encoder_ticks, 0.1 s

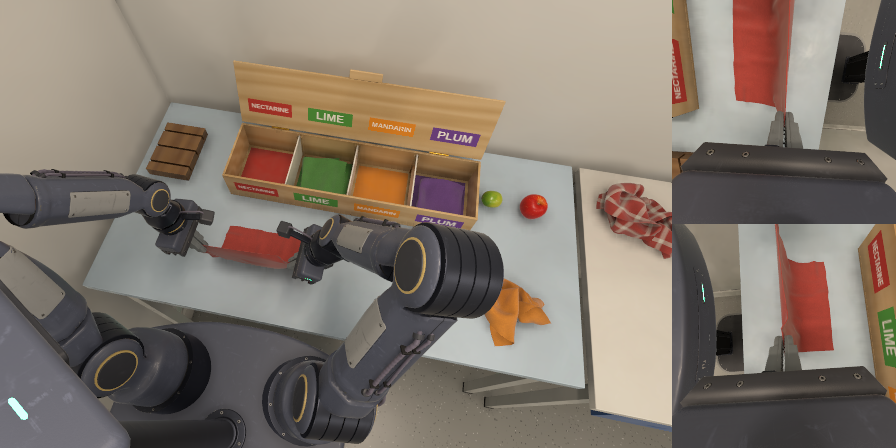R joints -4 24 6 131 18 24 83, 330 -56 143, 1 50 -86, 100 -1 0, 3. L joints -19 18 -16 129 -9 34 100, 332 162 143, 0 -18 -98, -100 2 0, 2. Torso joints 566. Base. Camera 40 -208 1003, 42 8 -90, 18 -98 0
1999,2326,2117,3537,2258,2318,2995,3,1828,2253,1861,3520,1949,2438,3184,2,566,0,0,2048

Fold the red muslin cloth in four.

2016,2341,2131,3564,2270,2278,2973,5,1832,2260,1857,3548,1945,2403,3183,0,566,0,0,2048
